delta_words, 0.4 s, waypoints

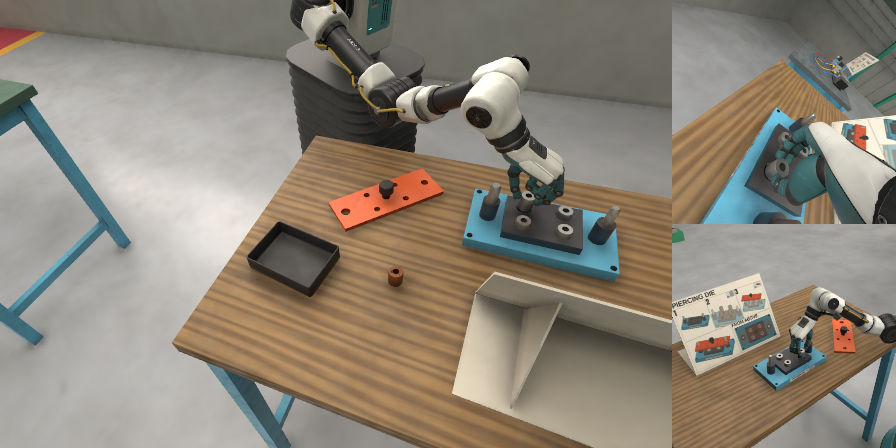R 335 560 563, 3 100 -1, 93 -3 -35, 21, tips 14 28 124, 23 64 125, 6 64 125, -10 43 56, -22 42 51. Base. Camera 637, -5 74 67, 100 7 0

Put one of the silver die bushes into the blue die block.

R left 1 down 18 away 1 close 15t501512497i499494498m500494498r500500500l501499501 B500500500
